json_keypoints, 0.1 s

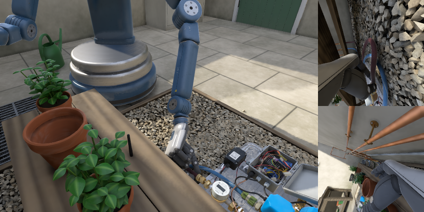R 832 -106 553, 2 100 1, 91 -1 -42, 136, tips 21 -15 175, 30 148 177, 6 149 178, -18 150 173, -40 147 146. L 794 555 89, 51 65 -56, -72 68 13, 1, tips 21 -51 175, 22 -85 179, 9 -62 95, -14 -58 85, -30 -58 77. Camera 1295 485 775, -80 -10 -59, -11 99 -2
{"right": {"points": [829.7, -225.7, 551.7, 760.7, -104.9, 585.7, 902.5, -106.5, 520.0], "thumb": [21.2, -15.5, 175.3], "index": [29.9, 148.4, 177.0], "middle": [5.6, 149.2, 177.9], "ring": [-17.8, 149.7, 172.7], "little": [-39.9, 147.0, 145.9]}, "left": {"points": [732.8, 477.2, 156.6, 786.5, 562.6, 90.8, 801.9, 548.2, 88.0], "thumb": [21.5, -50.9, 175.3], "index": [21.9, -85.1, 178.9], "middle": [9.1, -61.8, 95.2], "ring": [-14.1, -57.6, 85.0], "little": [-30.5, -57.8, 76.5]}}

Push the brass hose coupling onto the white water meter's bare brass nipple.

{"right": {"points": [829.6, -226.1, 551.7, 760.5, -105.3, 585.6, 902.4, -106.9, 520.1]}, "left": {"points": [732.8, 477.4, 157.3, 786.9, 562.4, 91.5, 801.4, 548.8, 88.9], "thumb": [23.6, -70.9, 168.9], "index": [27.1, -57.1, 169.4], "middle": [9.1, -61.8, 91.2], "ring": [-14.2, -58.6, 81.0], "little": [-30.4, -58.7, 73.5]}}
